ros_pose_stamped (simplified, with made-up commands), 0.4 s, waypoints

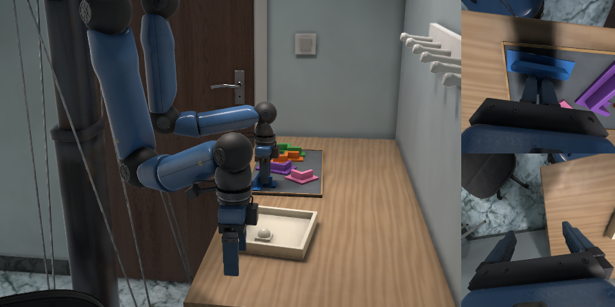R 399 -446 135, 0 0 -100, 0 100 0, 94. L 386 275 32, 0 0 -100, 10 99 0, 12. Base. Camera 560 -1437 682, -16 94 -31, 99 16 -2
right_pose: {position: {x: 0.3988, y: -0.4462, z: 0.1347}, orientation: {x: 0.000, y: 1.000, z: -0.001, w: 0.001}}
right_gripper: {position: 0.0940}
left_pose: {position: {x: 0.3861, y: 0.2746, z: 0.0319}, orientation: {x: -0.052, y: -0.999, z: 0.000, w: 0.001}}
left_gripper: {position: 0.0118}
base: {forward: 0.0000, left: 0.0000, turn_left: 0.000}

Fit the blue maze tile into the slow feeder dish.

right_pose: {position: {x: 0.3989, y: -0.4463, z: 0.1346}, orientation: {x: 0.000, y: 1.000, z: -0.001, w: 0.001}}
left_pose: {position: {x: 0.3889, y: 0.2681, z: 0.0775}, orientation: {x: -0.069, y: -0.998, z: -0.001, w: 0.000}}
left_gripper: {position: 0.0000}
base: {forward: 0.0000, left: 0.0001, turn_left: 0.000}
